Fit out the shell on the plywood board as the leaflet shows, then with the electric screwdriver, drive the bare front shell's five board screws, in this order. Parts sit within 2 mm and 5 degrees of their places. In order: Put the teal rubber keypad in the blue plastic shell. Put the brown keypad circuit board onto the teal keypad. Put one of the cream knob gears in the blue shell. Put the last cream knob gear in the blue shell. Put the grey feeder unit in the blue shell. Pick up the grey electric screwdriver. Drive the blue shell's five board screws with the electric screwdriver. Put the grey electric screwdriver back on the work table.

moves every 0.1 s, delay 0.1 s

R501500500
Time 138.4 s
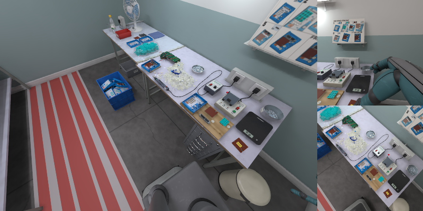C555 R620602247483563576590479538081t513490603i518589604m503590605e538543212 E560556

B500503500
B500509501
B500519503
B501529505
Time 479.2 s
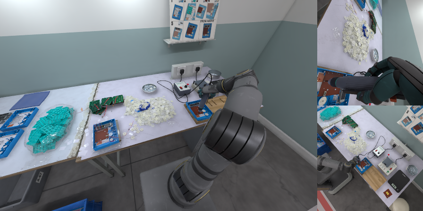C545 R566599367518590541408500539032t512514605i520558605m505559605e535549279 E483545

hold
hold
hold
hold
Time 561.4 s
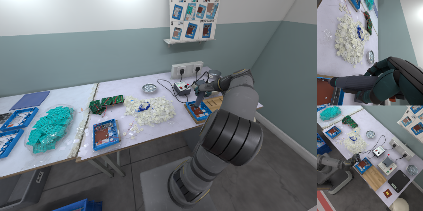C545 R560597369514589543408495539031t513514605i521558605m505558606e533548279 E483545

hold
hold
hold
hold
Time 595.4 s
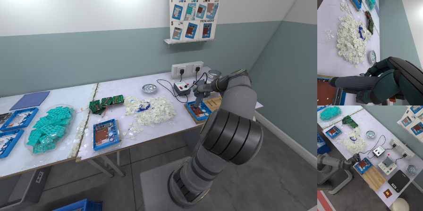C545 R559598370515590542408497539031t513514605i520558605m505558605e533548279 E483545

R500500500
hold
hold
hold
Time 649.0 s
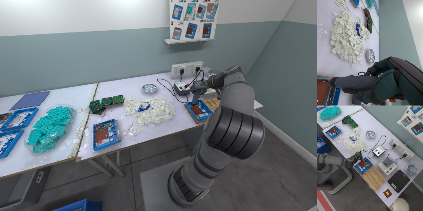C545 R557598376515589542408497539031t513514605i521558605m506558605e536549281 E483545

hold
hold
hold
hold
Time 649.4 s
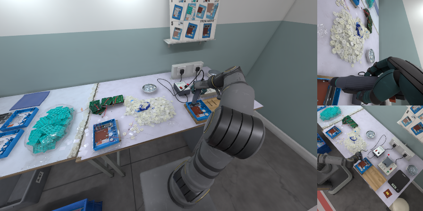C545 R557598376515589542408497539031t513514605i521558605m506558605e536549282 E483545

hold
hold
R501499501
hold
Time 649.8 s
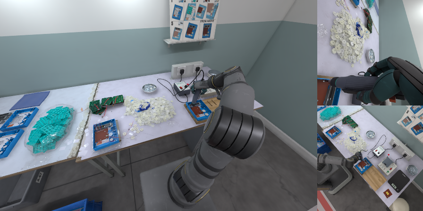C545 R557598376515589542408497539031t513514605i521558605m506558605e536549282 E483545

R501499501
hold
hold
hold
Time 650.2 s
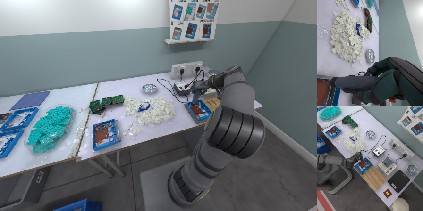C545 R557598377515589542408497539031t513514605i521558605m506558605e536549282 E483545

hold
hold
hold
hold
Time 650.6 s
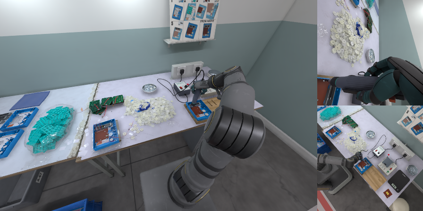C545 R557598377515589542408497539031t513514605i521558605m506558605e536549282 E483545

Rm499493497
hold
hold
hold
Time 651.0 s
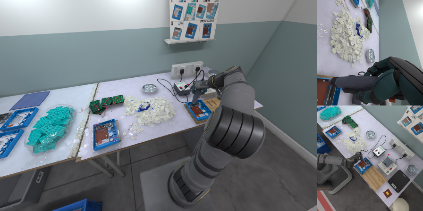C545 R557598377515589542408497539031t513514605i521558605m505558605e536549282 E483545

hold
hold
hold
R501499500
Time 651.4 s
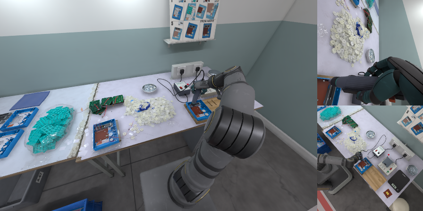C545 R557598377515589542408497539031t513514605i521558605m505558605e536549282 E483545

hold
hold
hold
hold
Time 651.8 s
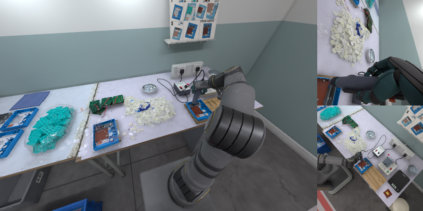C545 R557598377515589542408497539031t513514605i521558605m505558605e537549282 E483545

hold
hold
hold
hold
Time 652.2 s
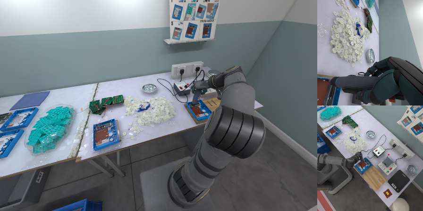C545 R557598377515589542408497539031t513514605i521558605m505558605e537549282 E483545

hold
hold
Ri498492498
hold
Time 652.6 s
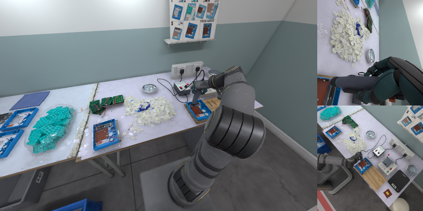C545 R557598377515589542408497539031t513514605i521558605m505558605e537549282 E483545

hold
hold
hold
hold
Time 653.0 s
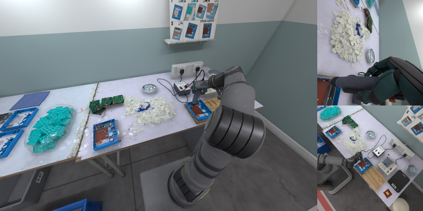C545 R557598377515589542408497539031t513514605i520558605m505558605e537549282 E483545

hold
R500499499
hold
hold
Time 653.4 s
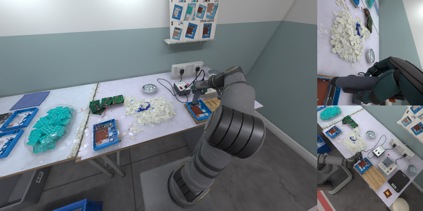C545 R557598377515589542408497539031t513514605i520558605m505558605e537549282 E483545

hold
Rt500516497
hold
hold
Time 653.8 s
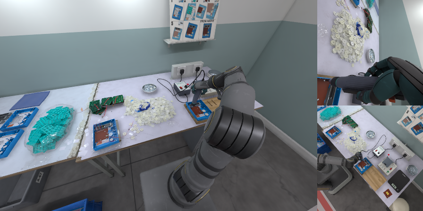C545 R557598376515589542408497539031t513514605i520558605m505558605e536549282 E483545

hold
hold
hold
R500500500
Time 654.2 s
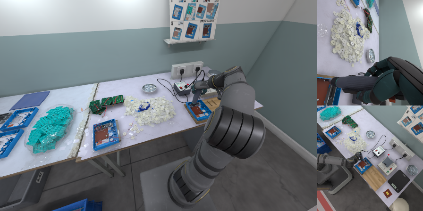C545 R557598376515589542408497539031t513514605i520558605m505558605e536549282 E483545

hold
hold
hold
R500499500
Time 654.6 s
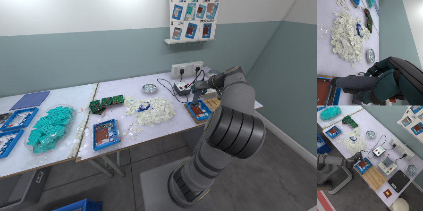C545 R558598376515589542408497539031t513514605i520558605m505558605e536549282 E483545

hold
hold
hold
hold
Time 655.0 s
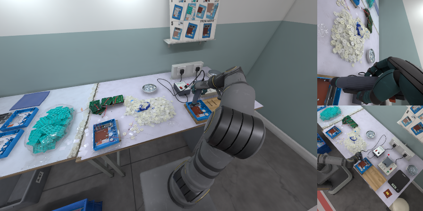C545 R558598376515589542408497539031t513514605i520558605m505558605e536549282 E483545

hold
hold
hold
hold
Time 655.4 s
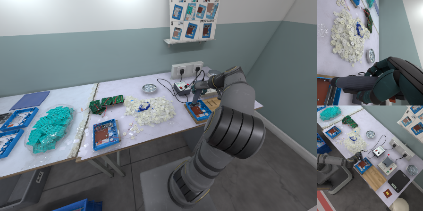C545 R558598376515589542408497539031t513514605i520558605m505558605e536549282 E483545

hold
Rt500516497m501493498
hold
hold
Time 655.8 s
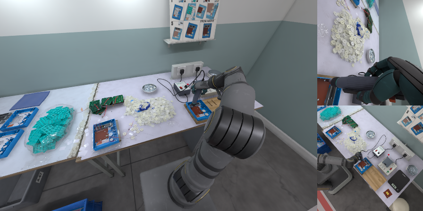C545 R558598376515589542408497539031t513514605i520558605m505558605e536549282 E483545

hold
hold
hold
hold
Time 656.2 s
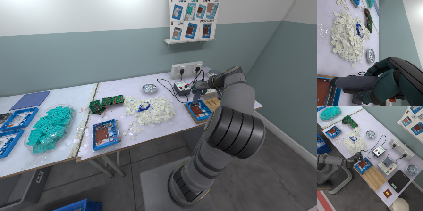C545 R558598376515589542408497539031t512514605i521558605m506558605e536549282 E483545

hold
hold
hold
hold
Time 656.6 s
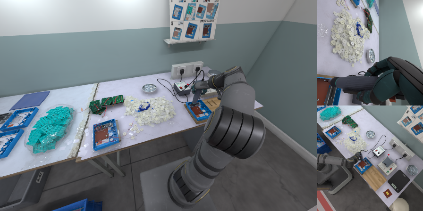C545 R558598376515589542408497539031t512514605i521558605m506558605e536549282 E483545

R499499500
R498499501
hold
hold
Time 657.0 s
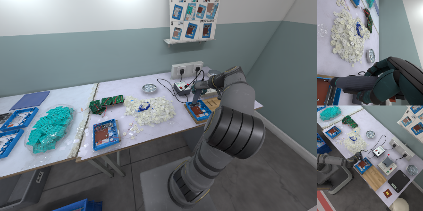C545 R557598376515589542408497539031t512514605i521558605m506558605e536549282 E483545

hold
hold
hold
hold
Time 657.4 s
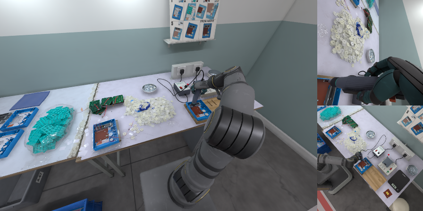C545 R557598376515589542408497539031t512514605i521558605m506558605e536549282 E483545

Rt502516497i498492498
hold
R500500500
hold
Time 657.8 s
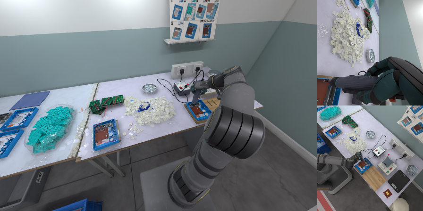C545 R557598376515589542408497539031t513514605i520558605m506558605e536549282 E483545

hold
R500500500
hold
hold
